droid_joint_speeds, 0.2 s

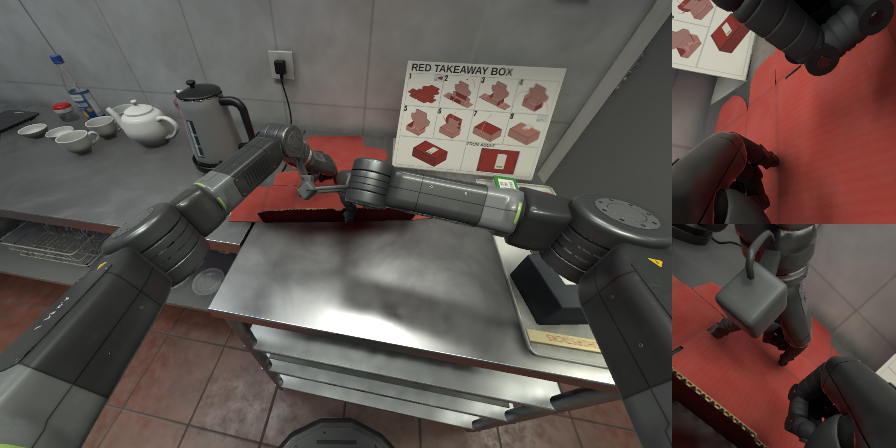R joints 91 23 -87 95 38 -72 72, 609 -19 853, 19 2 -98, 97 12 19, 10, tips 17 15 108, 20 36 72, 6 44 75, -10 40 66, -21 39 60. L joints 85 8 -65 40 72 -56 -42, 729 51 814, 25 16 -96, -46 89 3, 70, tips 15 10 122, 15 -105 124, 6 -44 75, -10 -40 66, -22 -39 60. Torso joints 191. Base. Head 0 38. Camera 151 1 1275, 69 0 -73, 1 -100 0

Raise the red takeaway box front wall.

[0.02, -0.02, 0.03, -0.58, 0.35, 0.65, -0.79, 0.92, 0.000, 0.000, 0.000, 0.000, 0.000, 0.000, 0.000, 0.000, 0.000, 0.000, 0.000, 0.000, 0.000, 0.000, 0.000, 0.00, 0.00, 0.00, -0.01, 0.00, 0.00, -0.01, 0.31, 0.000, 0.000, 0.000, 0.001, -0.008, -0.001, 0.000, 0.000, 0.000, 0.000, 0.000, 0.000, 0.000, 0.000, 0.000, 0.002, 0.000, 0.000, 0.00, 0.00, 0.00]
